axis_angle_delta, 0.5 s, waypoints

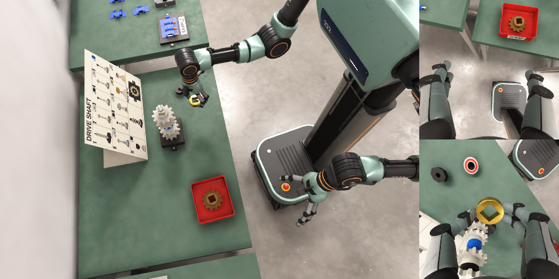R 505 -229 145, 1 0 -100, -64 77 0, 42, tips 0 -30 145, 12 30 146, -12 30 147. L 331 280 203, 50 0 -87, 0 -100 0, 126, tips 0 75 145, 12 -74 147, -12 -74 147. Base. Camera 578 391 1155, -7 -39 -92, -94 32 -7

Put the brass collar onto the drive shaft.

right position: 11.7 3.8 13.5; rotation: -0.07 0.12 0.99 2.7; gripper: 2.7; thumb: 0.0 1.1 -0.3; index: 0.0 -0.8 -0.2; middle: 0.0 -0.8 -0.2
left position: 0.0 0.0 0.0
base: 0.0 0.0 0.0
